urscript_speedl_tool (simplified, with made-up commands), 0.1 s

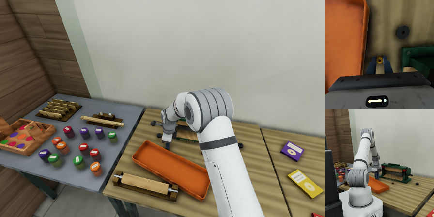R 32 709 538, 0 100 -1, 24 1 97, 19. Camera 728, 0 63 77, 100 0 0

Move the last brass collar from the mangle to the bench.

speedl(in_tool([0.000, 0.000, 0.000, 0.00, 0.00, 0.00]), a=5)
rq_move(231)
